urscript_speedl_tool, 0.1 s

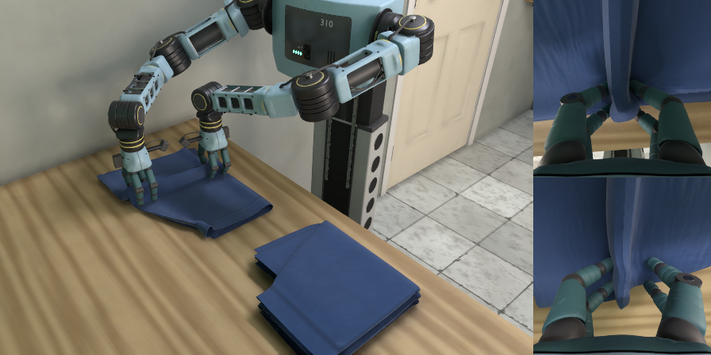R -335 753 1055, 0 100 -1, 54 0 -84, 39, tips 19 -16 131, 19 39 132, -19 40 131, -19 -17 130. L -153 761 1164, 0 100 0, -51 0 86, 14, tips 19 15 130, 19 -14 130, -19 -17 130, -19 14 130. Base. Camera 778, -1 56 83, 100 1 0

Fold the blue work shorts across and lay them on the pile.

speedl(in_tool([0.000, -0.003, 0.023, 0.00, 0.00, 0.00]), a=5) # right
rq_move(165) # right
set_thumb([0.000, 0.000, 0.000]) # right
set_index([0.000, 0.000, 0.000]) # right
set_middle([0.000, 0.000, 0.000]) # right
set_ring([0.000, 0.000, 0.000]) # right
speedl(in_tool([0.000, 0.000, 0.000, 0.00, 0.00, 0.00]), a=5) # left
rq_move(215) # left
set_thumb([0.000, 0.000, 0.000]) # left
set_index([0.000, 0.000, 0.000]) # left
set_middle([0.000, 0.000, 0.000]) # left
set_ring([0.000, 0.000, 0.000]) # left
set_base([0.000, 0.000, 0.00])
